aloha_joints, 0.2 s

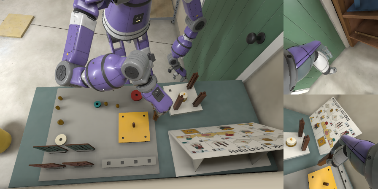R joints 68 39 -37 119 48 -89 25, 499 -123 997, 0 -1 -100, 90 44 0, 7, tips 15 30 124, 16 60 125, 7 45 63, -10 43 55. L joints 31 35 -96 61 -17 -54 158, 168 302 471, -5 -6 -100, -64 -77 8, 40, tips 15 -19 124, 21 -74 125, 4 -74 125, -12 -75 122. Torso joints 451. Base. Camera 682 -299 1572, -41 22 -89, 43 90 2
[0.541, 0.603, -1.671, 1.068, -0.304, -0.949, 2.756, 0.42, 0.015, -0.019, 0.124, 0.021, -0.074, 0.125, 0.004, -0.074, 0.125, -0.012, -0.075, 0.122, 1.184, 0.681, -0.637, 2.081, 0.838, -1.558, 0.440, 0.07, 0.015, 0.030, 0.124, 0.016, 0.060, 0.125, 0.007, 0.045, 0.063, -0.010, 0.043, 0.055, 0.451, 0.000, 0.000, 0.000]

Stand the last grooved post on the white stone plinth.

[0.541, 0.603, -1.671, 1.068, -0.305, -0.949, 2.756, 0.42, 0.015, -0.019, 0.124, 0.021, -0.074, 0.125, 0.004, -0.075, 0.125, -0.012, -0.075, 0.122, 1.189, 0.653, -0.662, 2.120, 0.913, -1.549, 0.354, 0.00, 0.016, 0.042, 0.120, 0.018, 0.048, 0.121, 0.007, 0.045, 0.063, -0.010, 0.044, 0.055, 0.451, 0.000, 0.000, 0.000]
